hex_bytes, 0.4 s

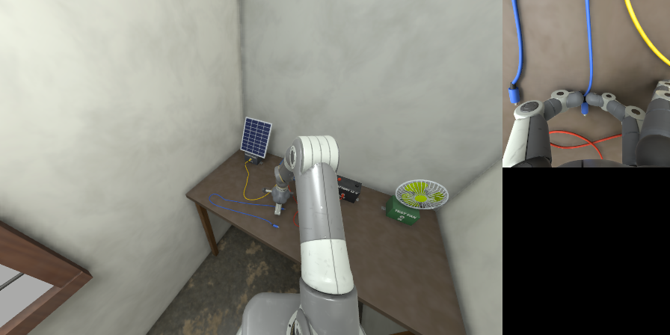R 159 825 598, 0 100 0, 25 0 97, 3, tips 0 -17 158, 30 122 159, 0 10 161, -30 125 157. Base. Camera 1771, 0 65 76, 100 0 0

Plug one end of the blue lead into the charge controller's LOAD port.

7D98356F57E68067ACFF78008477ED8007C18268007AE7CF80079C85D800800800
